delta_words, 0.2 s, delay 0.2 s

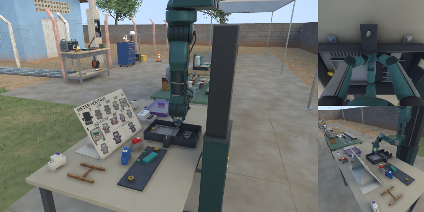R 117 595 1290, 0 100 1, 64 1 -77, 0, tips 0 -7 152, 7 4 152, -6 4 152. Base. Camera 646, 0 34 94, 100 0 0

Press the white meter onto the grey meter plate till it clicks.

R up 27 near 1 tipnear 1t500504499i496498498m504498499 B500500500
